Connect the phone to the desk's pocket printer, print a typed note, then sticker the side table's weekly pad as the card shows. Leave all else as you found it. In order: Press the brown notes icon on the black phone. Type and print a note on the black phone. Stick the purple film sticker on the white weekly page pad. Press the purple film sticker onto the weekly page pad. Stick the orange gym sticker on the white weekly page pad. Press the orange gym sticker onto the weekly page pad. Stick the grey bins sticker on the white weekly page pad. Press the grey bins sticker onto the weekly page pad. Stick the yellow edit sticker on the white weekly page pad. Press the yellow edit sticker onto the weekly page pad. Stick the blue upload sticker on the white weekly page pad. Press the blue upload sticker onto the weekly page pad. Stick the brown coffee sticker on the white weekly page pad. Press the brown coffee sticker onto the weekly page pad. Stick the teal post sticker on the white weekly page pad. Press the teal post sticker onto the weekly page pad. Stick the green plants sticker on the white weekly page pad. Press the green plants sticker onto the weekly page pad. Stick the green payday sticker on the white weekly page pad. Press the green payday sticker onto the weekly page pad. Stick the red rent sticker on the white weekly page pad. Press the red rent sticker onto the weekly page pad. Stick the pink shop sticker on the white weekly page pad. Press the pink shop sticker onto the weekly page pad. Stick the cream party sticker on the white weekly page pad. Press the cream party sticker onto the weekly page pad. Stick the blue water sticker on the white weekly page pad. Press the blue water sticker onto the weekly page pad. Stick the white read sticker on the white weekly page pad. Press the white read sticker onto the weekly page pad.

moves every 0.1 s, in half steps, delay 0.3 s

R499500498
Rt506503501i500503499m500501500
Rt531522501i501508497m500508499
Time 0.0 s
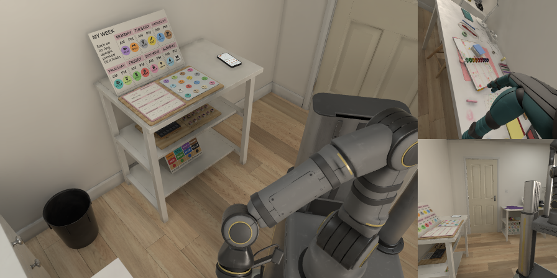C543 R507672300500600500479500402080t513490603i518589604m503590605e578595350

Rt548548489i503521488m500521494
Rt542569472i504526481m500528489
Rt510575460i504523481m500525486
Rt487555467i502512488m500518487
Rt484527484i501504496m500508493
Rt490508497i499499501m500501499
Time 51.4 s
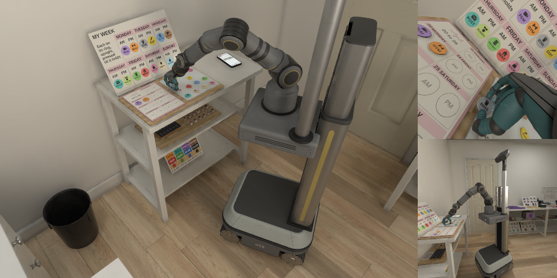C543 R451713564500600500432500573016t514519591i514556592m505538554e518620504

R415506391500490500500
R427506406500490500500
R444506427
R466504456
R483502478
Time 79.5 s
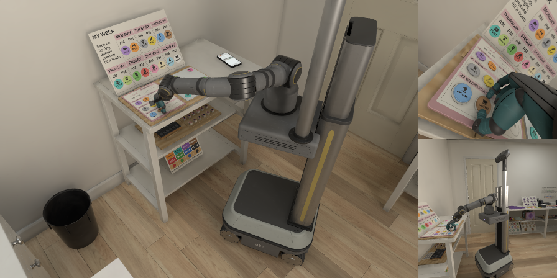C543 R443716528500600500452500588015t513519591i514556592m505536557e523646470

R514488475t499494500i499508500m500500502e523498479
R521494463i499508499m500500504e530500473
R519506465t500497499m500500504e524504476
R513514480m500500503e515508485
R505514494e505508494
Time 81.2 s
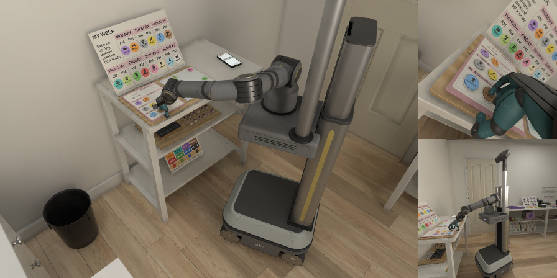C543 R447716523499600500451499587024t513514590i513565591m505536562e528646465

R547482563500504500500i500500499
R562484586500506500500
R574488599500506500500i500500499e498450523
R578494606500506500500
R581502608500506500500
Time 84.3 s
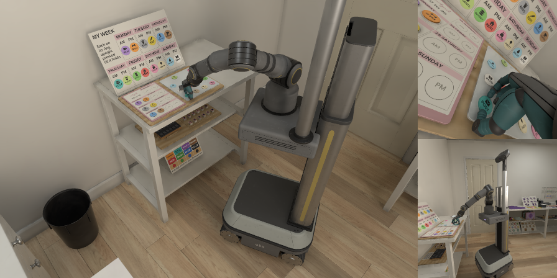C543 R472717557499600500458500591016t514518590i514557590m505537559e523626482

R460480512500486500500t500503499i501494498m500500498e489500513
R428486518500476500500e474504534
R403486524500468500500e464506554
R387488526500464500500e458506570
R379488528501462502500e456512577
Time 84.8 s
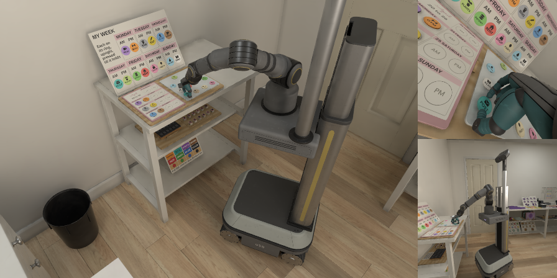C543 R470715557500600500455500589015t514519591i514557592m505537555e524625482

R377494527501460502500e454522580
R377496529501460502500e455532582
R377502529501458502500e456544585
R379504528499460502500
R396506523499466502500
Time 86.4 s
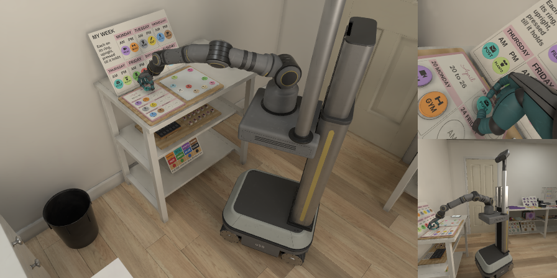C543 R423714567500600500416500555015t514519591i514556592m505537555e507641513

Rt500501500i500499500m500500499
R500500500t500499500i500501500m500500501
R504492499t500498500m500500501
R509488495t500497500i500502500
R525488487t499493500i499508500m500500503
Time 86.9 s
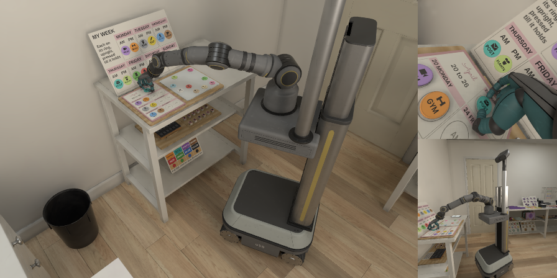C543 R423716567500600500417500556015t514519591i514557592m505537554e506642513

R538494479t500495499m500500505
R536504479m500500505
R521514488t500500499m500500504
R510514497
R502510499
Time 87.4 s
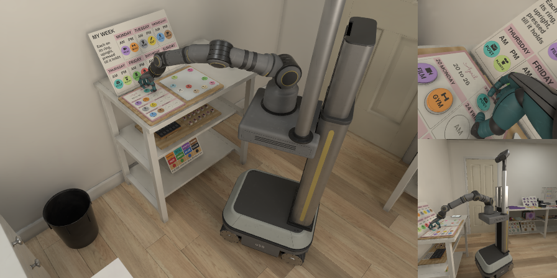C543 R425715566500600500417500556024t513513591i514563592m505537558e508638511

Rm500500501
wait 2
R501496502i500501500
R503488503
R513482517500504500500
R526480534500510500500
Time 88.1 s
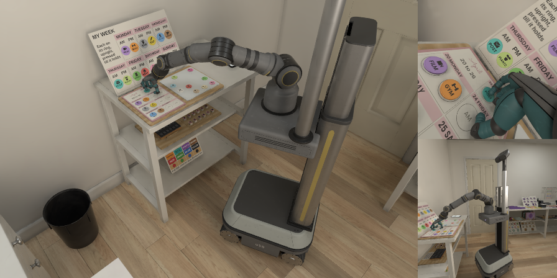C543 R428716564499600500417499556025t513513590i513565591m505537562e508636509

R547482561500518500500e507482509
R563484582500524500500e506482515
R575488595500528500500
R579492602500530500500
R581502602500532500500
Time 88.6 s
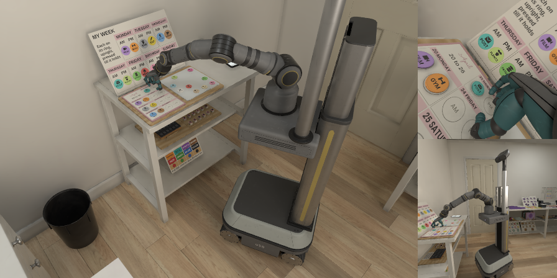C543 R432713570500600500421500561026t513513590i513566591m505537562e509634510

R579508600500530500500
R569512586499526498500
R553512568499520498500
R533508543500514500500
hold
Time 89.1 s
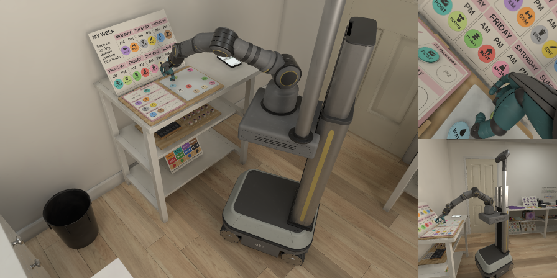C543 R448713589499600500435499576026t513513590i513566591m505537562e511631516

hold
hold
hold
hold
hold
hold
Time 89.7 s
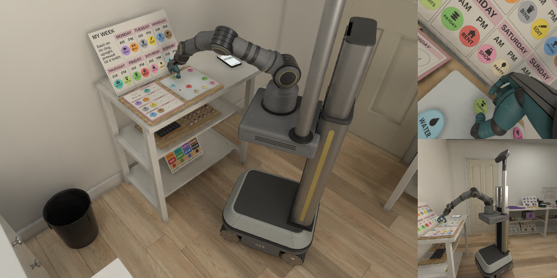C543 R453714596499600500441500581026t513513590i513566591m505537562e511631520

R502500499
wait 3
R498508501
R498514501t500502500i500497500
R498520501t501507500i501492500
R501518502t501511500i501489500
R501512502t500504501i500499500
R501506502t500500499i500499499m500500498
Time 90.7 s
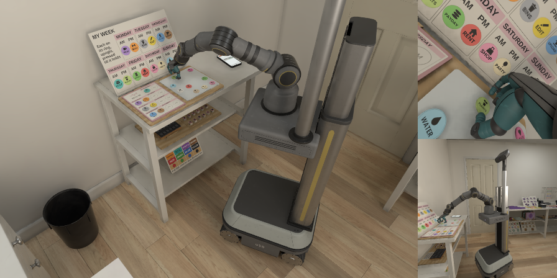C543 R453716596499600500441500581024t513514590i513564591m505537562e511631520

Rt500500499m500500497
Rt500502499i500497499
Ri500497500m500500497
Rt500503500
Rm500500497
hold
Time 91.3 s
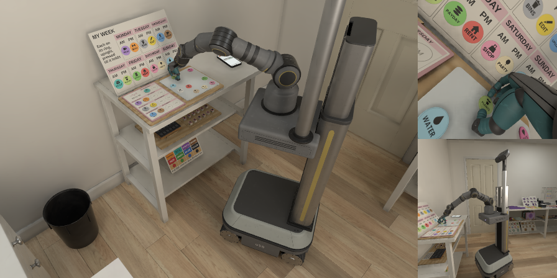C543 R453717596499600500441499581016t514519590i514558590m505537560e510632520

Rm500500497
R501502502
R501492502
R498482499
R486476487499496498500
R468478470500492500500t500503499i501495499e495504474
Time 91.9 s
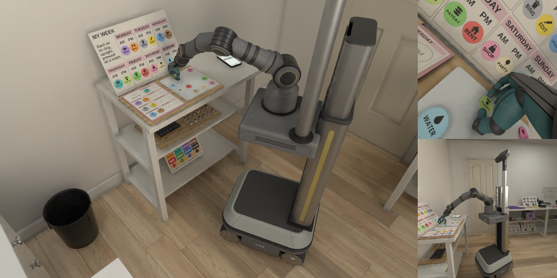C543 R453717596499600500441499581015t514520590i514558591m505537555e510632520

R445482447500486500500e493512467
R426486430500482500500e489520462
R414492417500478500500e489526462
R411498413500476500500
R422506423500478500500
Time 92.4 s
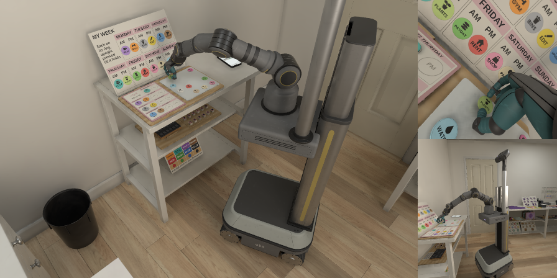C543 R448714591500600500437500578015t514520591i514558591m505537554e510632517

R439508439500484500500
R462506463500490500500
hold
hold
hold
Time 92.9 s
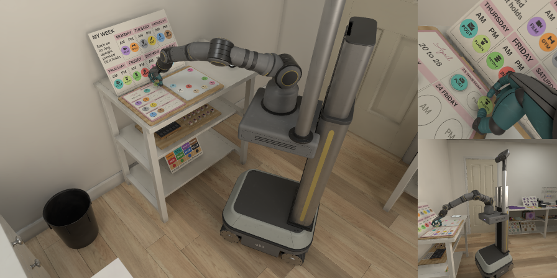C543 R432714576500600500427500568015t514520591i514558592m505537554e508638511

R501500502
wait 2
R500506500
R499510498
R498514499
R498512501i500497499
R500506500t500501500i500499500
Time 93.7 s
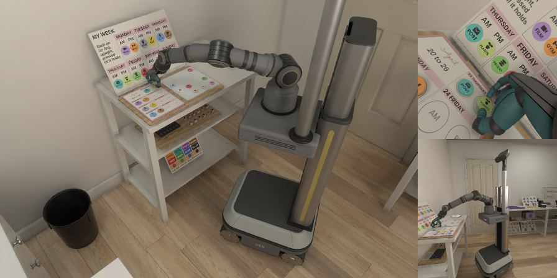C543 R431714574500600500426500567015t514520591i514558592m505537554e507639511

R502500501t500499500i500501500
R504492499t500498500
R509488495t500497500i500503500
R520488484t499493500i499507500m500500503
R532494474t499495500m500500505
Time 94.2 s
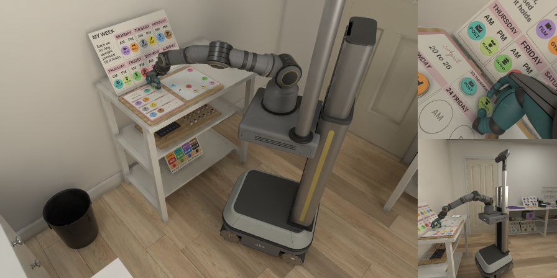C543 R431716574500600500426500567015t514520591i514558592m505537554e507640511

R531504477m500499506
R521514486m500500505
R509514495
hold
hold
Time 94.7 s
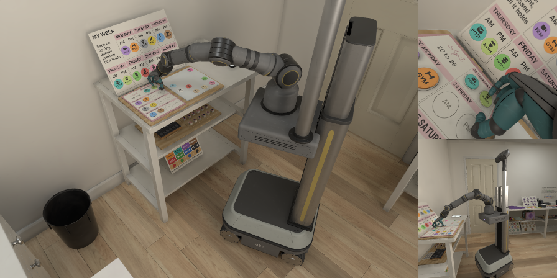C543 R434715571500600500426500567025t513514591i513565592m505537559e509635508

hold
R501496502
R505488503
R522484510498498501500
R547482520498496501500
R581484535498492501500e537424541
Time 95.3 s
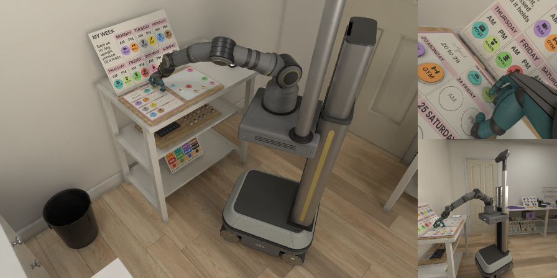C543 R435716570500600500426499567025t513513591i513566591m505537562e509635507

R611486547500488500500
R630488554500486500500
R639490556500486500500
R638492554499486498500
R636496554501486498500
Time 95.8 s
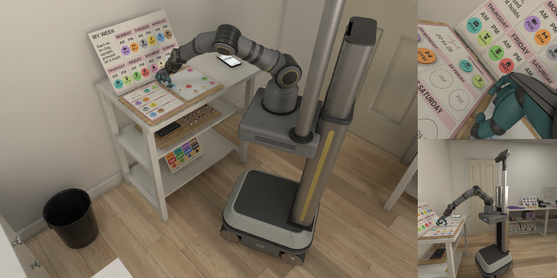C543 R446713574499600500424500565025t513513591i513566592m505537562e514624513

R636502554501484498500
R636510554500484500500
R620514549500486500500
R596514539500490500500
R561510524
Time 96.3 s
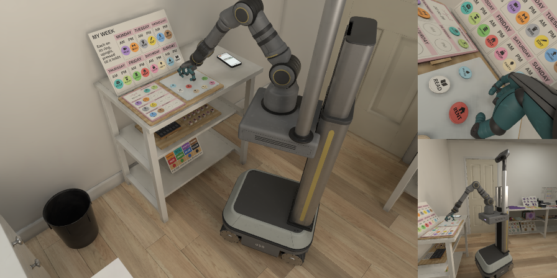C543 R473712585500600500418500558025t513513591i513566592m505537562e534608534

hold
hold
R503500503
R501500502
hold
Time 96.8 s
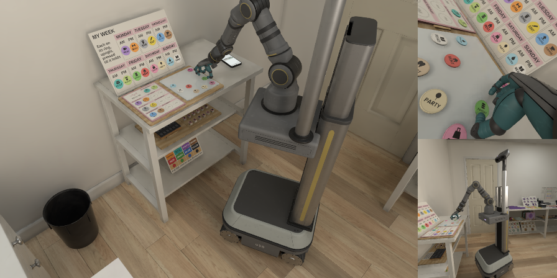C543 R491714592499600500415500552025t513513591i513566592m505537562e538607538

R500504500
R500510500
R502516499t501505500i501495500
R502520501t501511500i501489500
R501516502t500503500i500498500
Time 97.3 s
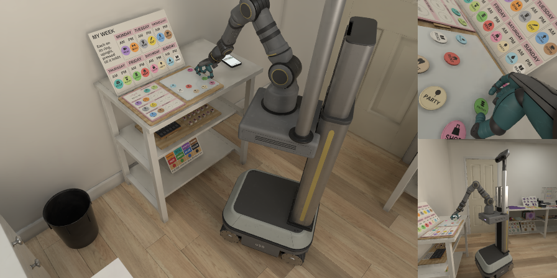C543 R492715593500600500415500552025t513513591i513566592m505537562e538607538

R500510500t500497500i500499500
Ri500499500
R500504500t500499499i501496499m500500499
Rt500502499i501495499m500500497
hold
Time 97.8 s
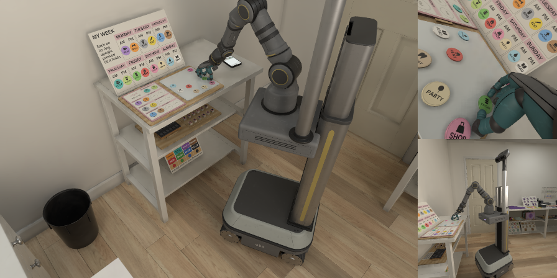C543 R492717593500600500415500552018t514517591i514559591m505537562e536608539

Rt500502500i500496500m500500497
Rt500502500i500495500m500500497
hold
Rm500500497
R502498499
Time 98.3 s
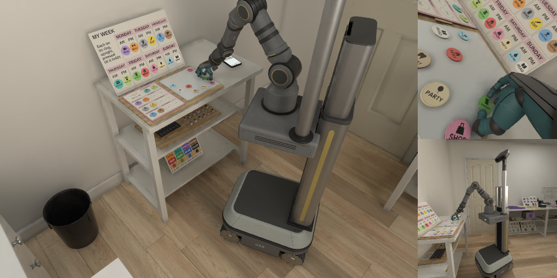C543 R492717593500600500415500552016t514518590i514557591m505537558e536609539

R502488499m500500498
R492480494500502500500
R474480482500506500500i501495498
R445484468500514500500
R417488449500522500500
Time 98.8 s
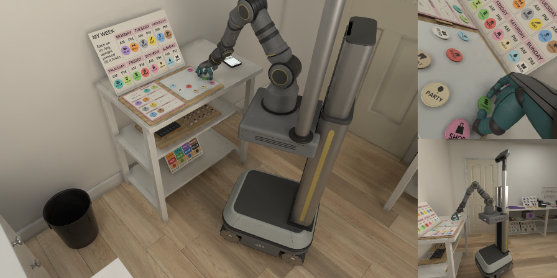C543 R492717593500600500415500552015t514519590i514557592m505537555e536608539

R394488437500528500500
R381488426500532500500
R378490425500532500500
R376492423500532500500
R377496425500532500500
